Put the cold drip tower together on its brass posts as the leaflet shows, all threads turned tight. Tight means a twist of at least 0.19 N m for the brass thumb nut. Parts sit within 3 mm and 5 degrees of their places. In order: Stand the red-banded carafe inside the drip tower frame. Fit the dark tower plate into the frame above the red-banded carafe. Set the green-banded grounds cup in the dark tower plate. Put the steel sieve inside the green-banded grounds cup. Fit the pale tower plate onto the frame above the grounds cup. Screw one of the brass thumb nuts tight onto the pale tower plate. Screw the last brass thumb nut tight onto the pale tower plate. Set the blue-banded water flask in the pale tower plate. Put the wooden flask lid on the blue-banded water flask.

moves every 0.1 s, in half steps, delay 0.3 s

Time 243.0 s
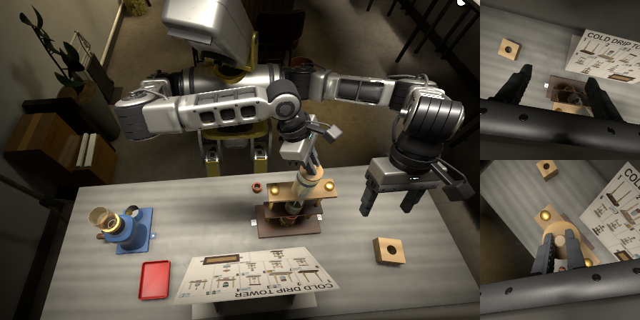C560 R545631320546586479458500409016e448594331 L575624291503594466400500491078e607611361

R500510500
R500510500
R500508500
R500508500
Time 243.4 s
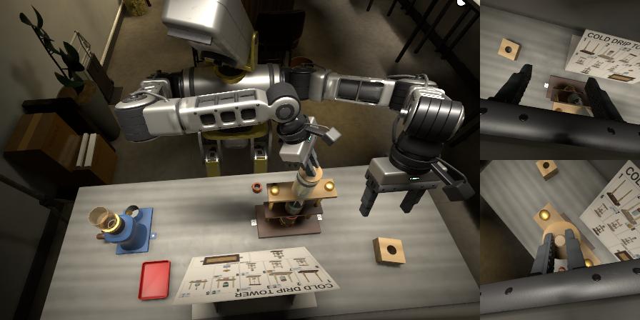C560 R545633320545587479458500409016e448595331 L575624291503594466400500491078e607611361

R500506500
hold
hold
R500504500500500500524
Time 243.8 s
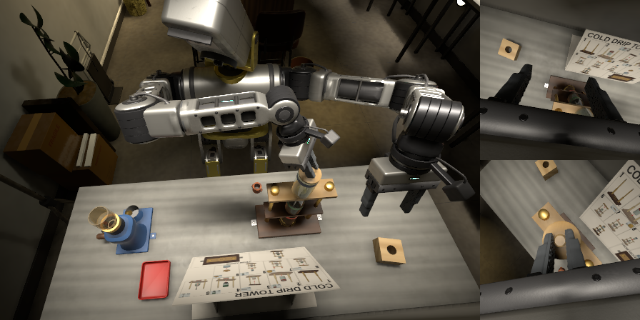C560 R545635320546586479458500409017e448595330 L575624291503594466400500491078e607611361

hold
hold
hold
R500492500
R500476500
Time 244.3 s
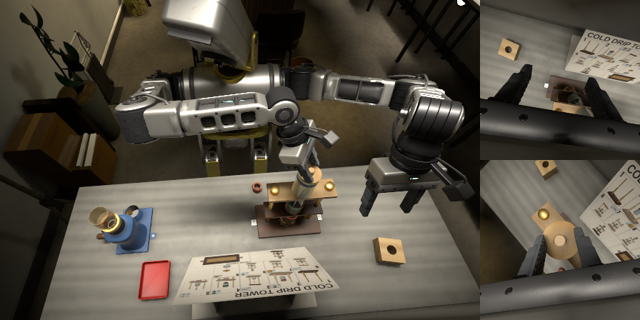C560 R545635320546586479458500409041e448596330 L575624291503594466400500491078e607611361

R498466498
R495464497
R482472492
R461484482
R439496475
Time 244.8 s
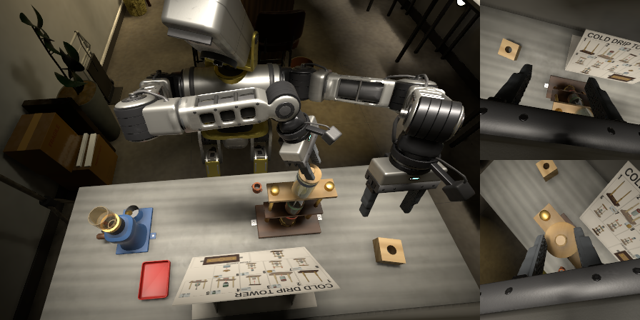C560 R544630320546586479458500409041e448594331 L575624291503594466400500491078e607611361

R418506474e420508492
R407514478e406512495
R403518487e403518500
R401522496e403522506
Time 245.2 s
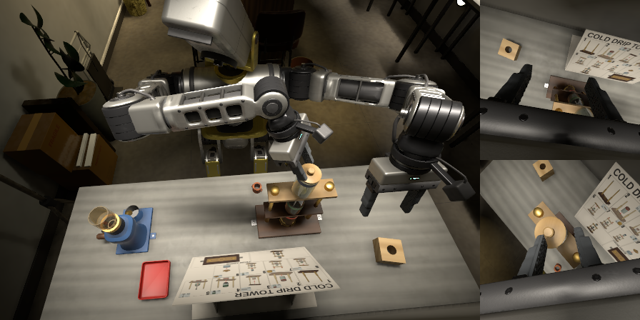C560 R534627316546586479458500409041e436594330 L575624291503594466400500491078e607611361

R400522504e405524514
R402524512e406526519
R404524518e408528527
R407524525e410528535
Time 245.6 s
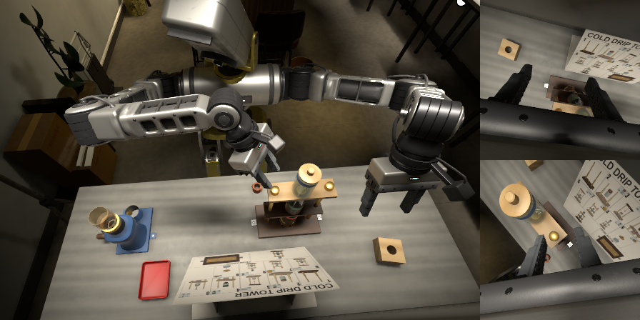C560 R513631314546586478458500409041e414599331 L575624291503594466400500491078e607611361

R409524531e413530542
R414524536
R420522537
R435518531
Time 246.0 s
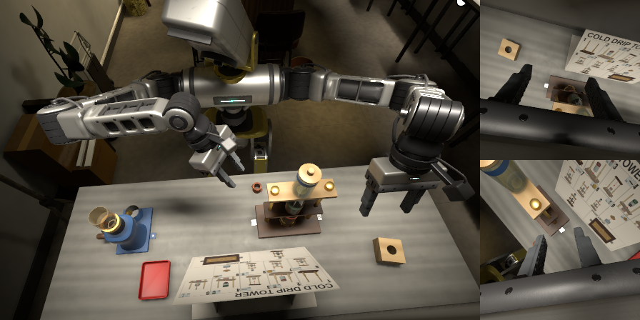C560 R492636319546586479458500409041e394606339 L575624291503594466400500491078e607610361

R455514520
R476508510
hold
hold
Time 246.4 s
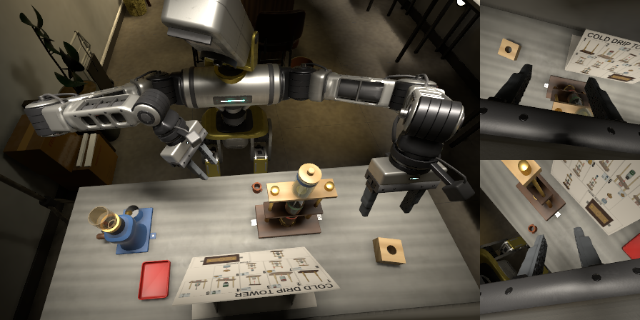C560 R476641326546586478457500409041e381612349 L575624291503594466400500491078e607611361

R500500500
hold
hold
hold
R502500500
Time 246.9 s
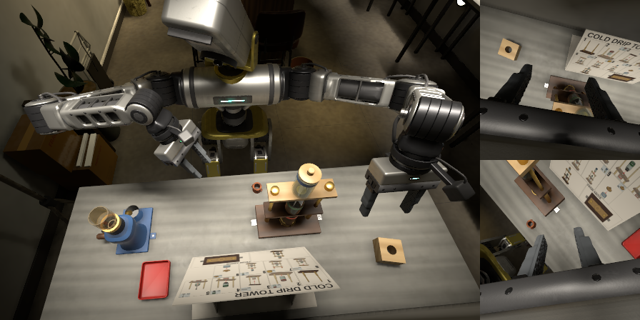C560 R474641327546586479458500409041e380613350 L575624291503594466400500491078e607611361

hold
hold
hold
hold
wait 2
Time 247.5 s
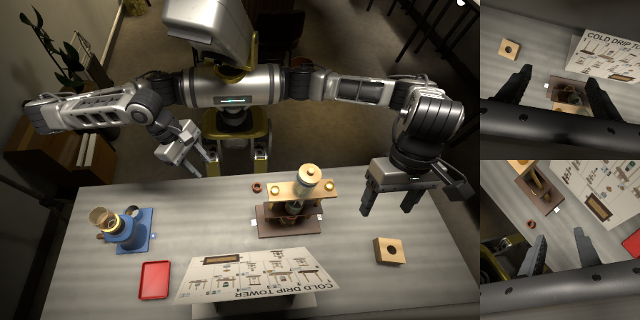C560 R474641327546586479458500409041e380613350 L575624291503594466400500491078e607611361

hold
hold
hold
hold
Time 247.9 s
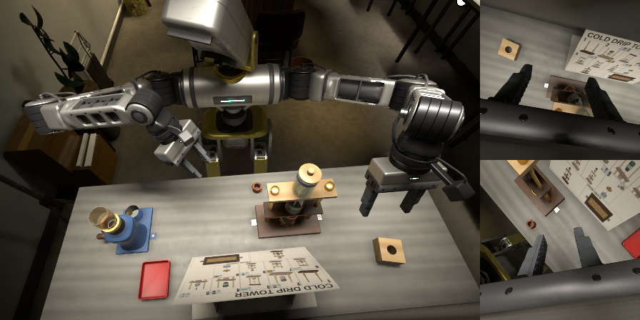C560 R474641327546586479458500409041e380613350 L575624291503594466400500491078e607611361

hold
hold
hold
hold
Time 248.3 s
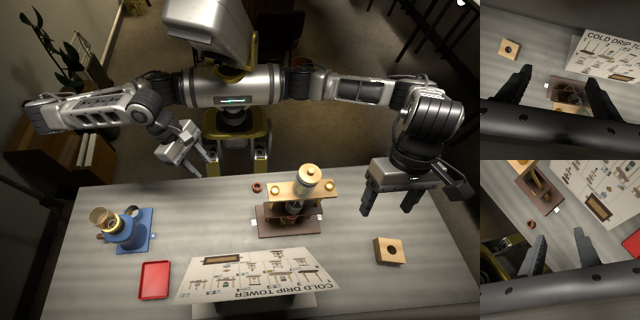C560 R474641327546586479458500409041e380613350 L575624291503594466400500491078e607611361

done
